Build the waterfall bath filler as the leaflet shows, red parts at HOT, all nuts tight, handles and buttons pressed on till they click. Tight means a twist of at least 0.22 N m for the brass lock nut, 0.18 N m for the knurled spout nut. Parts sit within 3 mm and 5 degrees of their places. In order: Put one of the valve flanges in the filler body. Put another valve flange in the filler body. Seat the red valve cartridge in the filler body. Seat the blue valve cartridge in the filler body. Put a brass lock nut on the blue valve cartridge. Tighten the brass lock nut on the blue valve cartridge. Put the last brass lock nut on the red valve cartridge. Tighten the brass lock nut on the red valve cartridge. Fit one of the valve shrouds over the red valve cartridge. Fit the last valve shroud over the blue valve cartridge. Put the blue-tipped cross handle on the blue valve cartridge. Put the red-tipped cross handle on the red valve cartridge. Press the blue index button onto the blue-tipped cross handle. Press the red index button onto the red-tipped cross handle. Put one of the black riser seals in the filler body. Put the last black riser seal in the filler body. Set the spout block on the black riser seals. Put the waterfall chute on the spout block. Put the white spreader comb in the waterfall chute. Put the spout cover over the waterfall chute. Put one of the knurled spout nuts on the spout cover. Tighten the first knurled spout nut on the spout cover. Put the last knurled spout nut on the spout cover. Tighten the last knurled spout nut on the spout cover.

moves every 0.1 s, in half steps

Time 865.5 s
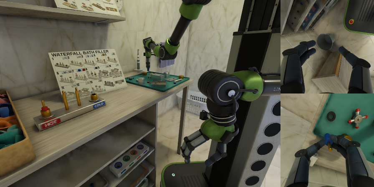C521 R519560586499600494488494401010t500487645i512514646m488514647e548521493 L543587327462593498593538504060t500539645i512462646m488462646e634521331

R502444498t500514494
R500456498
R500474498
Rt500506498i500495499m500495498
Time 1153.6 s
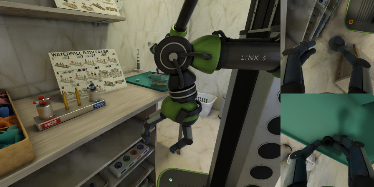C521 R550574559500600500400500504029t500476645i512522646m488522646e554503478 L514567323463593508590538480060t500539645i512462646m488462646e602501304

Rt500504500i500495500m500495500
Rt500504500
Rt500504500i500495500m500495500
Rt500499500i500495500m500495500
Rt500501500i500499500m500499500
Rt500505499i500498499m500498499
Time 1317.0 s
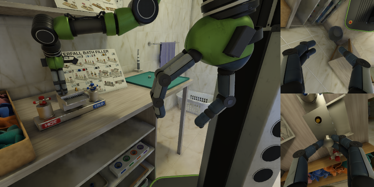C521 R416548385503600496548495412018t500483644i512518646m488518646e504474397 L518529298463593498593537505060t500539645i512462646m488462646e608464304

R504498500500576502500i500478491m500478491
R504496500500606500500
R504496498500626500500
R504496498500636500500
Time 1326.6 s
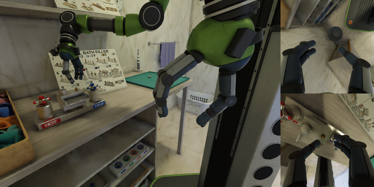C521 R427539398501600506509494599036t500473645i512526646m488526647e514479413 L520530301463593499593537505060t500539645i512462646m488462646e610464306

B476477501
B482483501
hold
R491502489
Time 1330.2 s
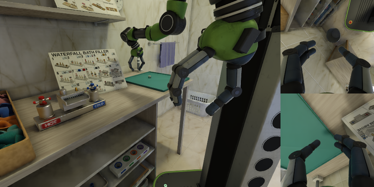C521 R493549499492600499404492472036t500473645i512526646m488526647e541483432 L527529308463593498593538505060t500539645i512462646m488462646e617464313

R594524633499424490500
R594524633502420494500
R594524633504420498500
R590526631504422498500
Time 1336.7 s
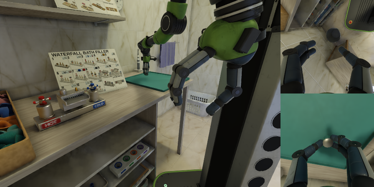C521 R511563526499600496472496404017t500482644i512516646m488516646e544482438 L527529308462593498593538505060t500539645i512462646m488462646e617464313

R414466367498448500500
R412468365498446502500
R410470365500446502500
R412472367500446502500
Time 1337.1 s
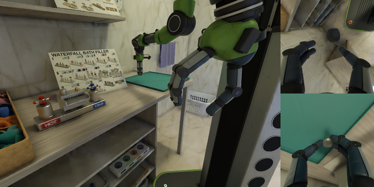C521 R497558505501600496501496400017t500482644i512516646m488516646e550484424 L527529308462593498593538505060t500539645i512462646m488462646e617464313

R410472367498446502500
R412472365498446500500
R410470365498446500500
R410470365498446502500
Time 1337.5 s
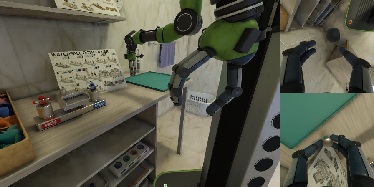C521 R483554483502600497531496405017t500482644i512516646m488516646e556484418 L527529308462593498593538505060t500539645i512462646m488462646e617464313

R410472365498446502500
R410472365498446502500
R410472365498444500500
R410470367498444500500t500522490i500480491
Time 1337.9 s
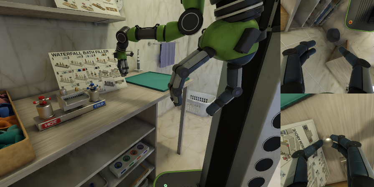C521 R469549462503600497557496418017t500482644i512516646m488516646e558484418 L527529308462593498593538505060t500539645i512462646m488462646e617464313

R410470367498446500500
R410472365498446502500
R408472365498446502500
R410472365498446502500
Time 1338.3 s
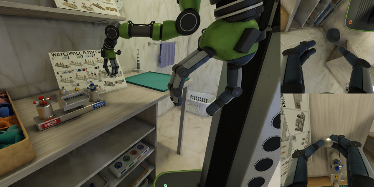C521 R455545440504600499579496439017t500482644i512516646m488516646e553484420 L527529308462593498593538505060t500539645i512462646m488462646e617464313

R408470365498446500500
R408470365498446500500
R408470365498446500500
R410472367498446502500
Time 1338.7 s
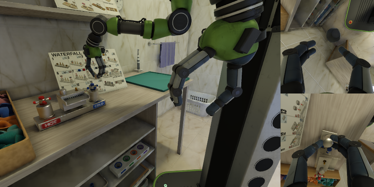C521 R441540418505600500594495466017t500482644i512516646m488516646e541484419 L527529308462593498593538505060t500539645i512462646m488462646e617464313

R413476371498448502500
R422486384498452502500
R435498401498460500500
R453512430498472500500
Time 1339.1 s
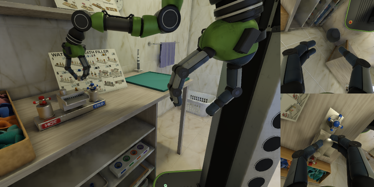C521 R428538399505600501600495492017t500482644i512516646m488516646e528481415 L527529308463593498593538505060t500539645i512462646m488462646e617464313

R475522460
R489522483
R498516496
hold
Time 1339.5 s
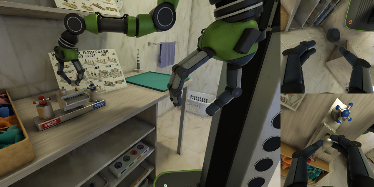C521 R425541394505600501600495499017t500482644i512516646m488516646e524480413 L527529308463593498593538505060t500539645i512462646m488462646e617464313

hold
hold
hold
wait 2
R504498502
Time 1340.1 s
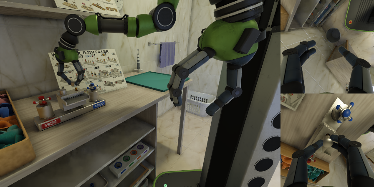C521 R425542394505600500600495499017t500482644i512516646m488516646e524480413 L527529308463593498593537505060t500539645i512462646m488462646e617464313

hold
hold
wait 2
R504500502
R506504504500498502500
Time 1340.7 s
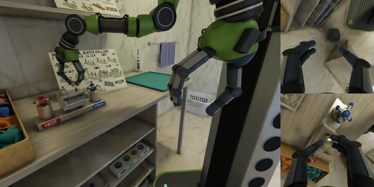C521 R425542394505600500600495499017t500482644i512516646m488516646e524480413 L527529308463593498593538505060t500539645i512462646m488462646e617464313

R506508506
R506510504
R504510502
R502512500
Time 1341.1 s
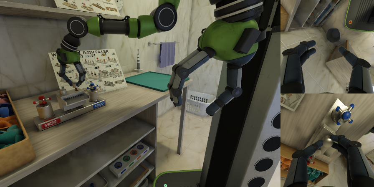C521 R426544395504600500600496500017t500482644i512516646m488516646e525480414 L527529308463593498593538505060t500539645i512462646m488462646e617464313

R502514500
R500514500
R502514502
R502512502
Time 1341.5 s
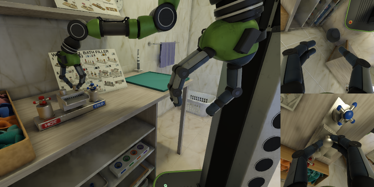C521 R426546395504600500600496500017t500482644i512516646m488516646e525480413 L527529308463593498593538505060t500539645i512462646m488462646e617464313

hold
R504502502
hold
hold
R502500502500524498500t500523490i500479491m500478491
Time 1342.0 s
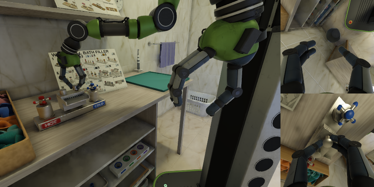C521 R425547394504600500600496499017t500482644i512515646m488516646e524480413 L527529308463593498593538505060t500539645i512462646m488462646e617464313

R502498500500550498500
R504498500498588498500
R504498502500618500500
R504498502500638500500
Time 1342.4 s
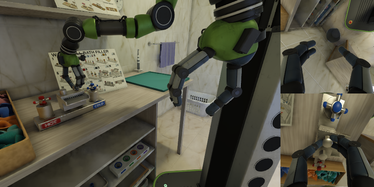C521 R426546395505600497588494453017t500481644i512515646m488516646e522479412 L527529308463593498593537505060t500539645i512462646m488462646e617464313

R504498502502648500500
R504498502502652500500
R504498502502652500500
R506498502502652500500t500525489m500478490
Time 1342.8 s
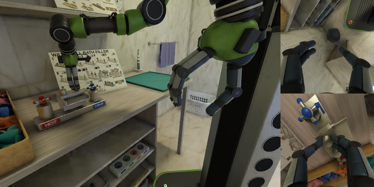C521 R426546395501600494524494403017t500481644i512515646m488516646e512474407 L527529308462593498593538505060t500539645i512462646m488462646e617464313

R506498502502652498500
R506498502502652498500
R506498500502650498500
R506498500502650498500
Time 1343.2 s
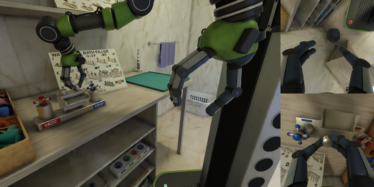C521 R426547394496600495444494417017t500481644i512515646m488516646e500467405 L527529308463593498593538505060t500539645i512462646m488462646e617464313

R506498500500650498500
R506498500500652498500
R506498500498652498500
R504498498498652498500
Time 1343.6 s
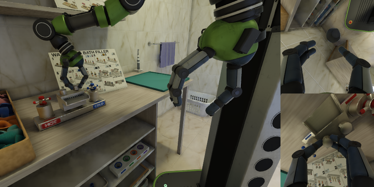C521 R426547394494600500401494486017t500482644i512515646m488516646e493462407 L527529308463593498593538505060t500539645i512462646m488462646e617464313

R504498498498650498500
R504498498498650498500
R504498498498652500500
R502498498498652500500
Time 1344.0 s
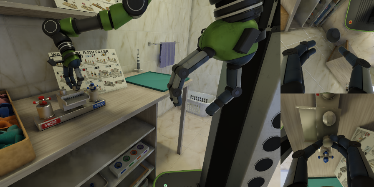C521 R426547394496600504423494564017t500482644i512515646m488516646e496465412 L527529308463593498593537505060t500539645i512462646m488462646e617464313

R502498498498652500500
R502498498498652500500
R502498498498652502500
R502498500500654502500
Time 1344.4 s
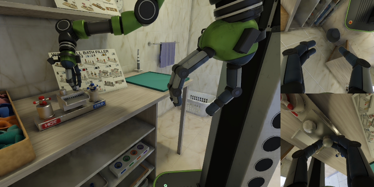C521 R426547394501600506496494600017t500482644i512515646m488516646e508473416 L527529308463593498593537505060t500539645i512462646m488462646e617464313

R502498500500654504500
R502498500500652504500
R502498500500648504500
R502498500500628504500
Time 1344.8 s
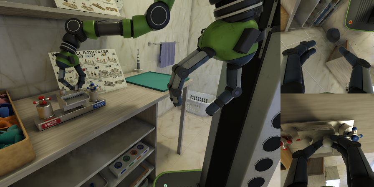C521 R426547394506600504571493570017t500481644i512515646m488515646e519478416 L527529308463593498593537505060t500539645i512462646m488462646e617464313

R502498500500602506500
R502498500500564506500
R502498500502534504500
hold
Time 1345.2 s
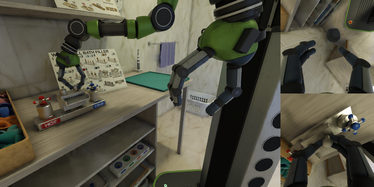C521 R426547394505600501591495540017t500481644i512515646m488516646e523479415 L527529308463593498593538505060t500539645i512462646m488462646e617464313

hold
hold
hold
R502496500t500513496i500489496m500489496
R504492500502494502500t500499500i500499500m500499500
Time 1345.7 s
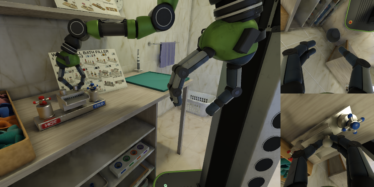C521 R426547394505600501592495539018t500481645i512515646m488516646e523479415 L527529308463593498593538505060t500539645i512462646m488462646e617464313

R504484500502476502500t500499500i500501500m500501500
R502478500502450502500t500498500i500503500m500503500
R502478500502414502500t500498500i500504500m500504500
R502484500500382502500t500494500i500510500m500510500
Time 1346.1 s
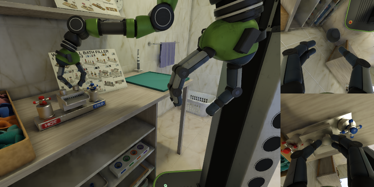C521 R426544394505600504576494565025t500477645i512519646m488519647e523479415 L527529308462593498593538505060t500539645i512462646m488462646e617464313

R502492500500362500500t500491500m500509500
R500496500498352500500t500494500m500507500
R500498498498348500500t500499500
R500498498496348500500
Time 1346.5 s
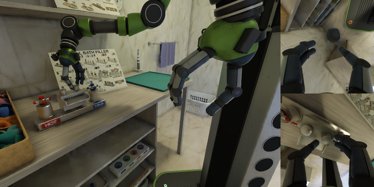C521 R426544394500600507506493600040t500470645i512527647m488527647e514476416 L527529308463593498593538505060t500539645i512462646m488462646e617464313

R502496498496348500500m500501500
R504496500498348500500
R506496500498348498500
R506496500502350500500
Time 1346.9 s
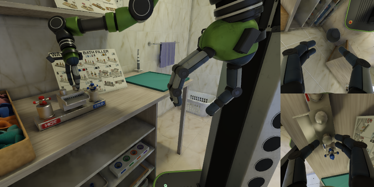C521 R426544394495600504429494570039t500471645i512527647m488528647e502469414 L527529308462593498593538505060t500539645i512462646m488462646e617464313

R506496502507352517500
R510498503508358533500
R510498503508374533500
R510498503508394521500
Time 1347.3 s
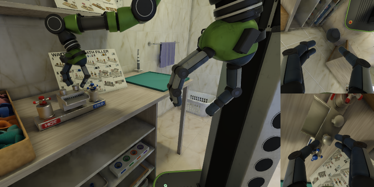C521 R427544395479598498402479503039t500471645i512527647m488528647e504470412 L527529308463593498593538505060t500539645i512462646m488462646e617464313

R504496502511408511500
R502500502512412501500
R496500502515398483500
R494498500518380467500
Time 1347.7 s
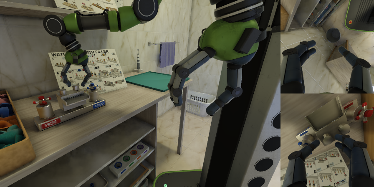C521 R427544395483598494415482451039t500471645i512527647m488528647e505471409 L527529308462593498593538505060t500539645i512462646m488462646e617464313

R494496500518364469500
R498496500513356481500
R502496502509352493500
R504496502504350498500
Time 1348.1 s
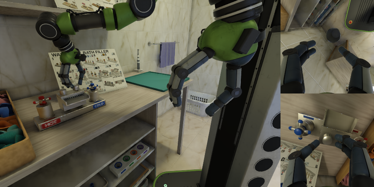C521 R426544395499600494474494404039t500471645i512527647m488528647e502468405 L527529308463593498593537505060t500539645i512462646m488462646e617464313

R504496502502348500500
R502498502502348502500
R500500502502348502500
R500500500502348502500
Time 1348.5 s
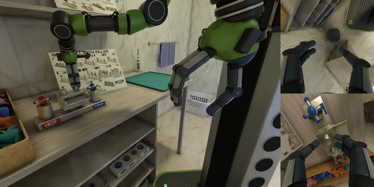C521 R426544395504600495555494417039t500471645i512527647m488528647e514475408 L527529308462593498593538505060t500539645i512462646m488462646e617464313

R500502500500350502500
R500504500500354504500
R500508500500374504500
R500510500498398506500
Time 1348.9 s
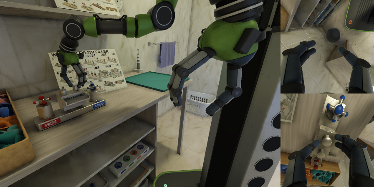C521 R426545395507600499596493472039t500471645i512527647m488528647e522479412 L527529308463593498593537505060t500539645i512462646m488462646e617464313

R500508500498436504500
hold
hold
hold
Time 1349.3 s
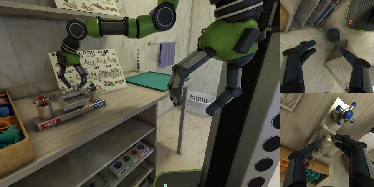C521 R426546395505600500600495499039t500471645i512527647m488528647e524480413 L527529308463593498593538505060t500539645i512462646m488462646e617464313

hold
hold
R502502500t500505500i500495500m500495500
R502504500
R502504500t500505500i500495500m500495500
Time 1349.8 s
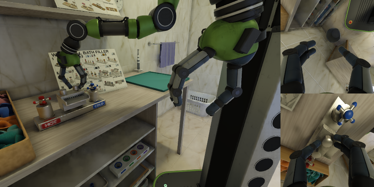C521 R426546395505600500600495499031t500475645i512524647m488524647e524480413 L527529308463593498593538505060t500539645i512462646m488462646e617464313

R502502500500502500500t500505500i500495500m500495500
Rt500505500i500495500m500495500
Rt500505500i500495500m500495500
R502500500500502500500t500499500i500495500m500495500
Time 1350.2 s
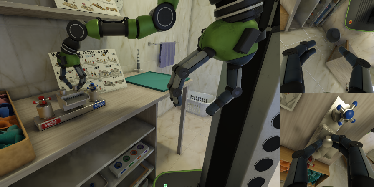C521 R425547394505600500600495498022t500480646i512518647m488519647e524480413 L527529308463593498593538505060t500539645i512462646m488462646e617464313

Rt500499500i500495500m500495500
R504498500500502500500t500502500i500499500m500499500
R502498502500506500500t500513496i500493497m500493497
R502498502500522500500t500524490i500485494m500485494
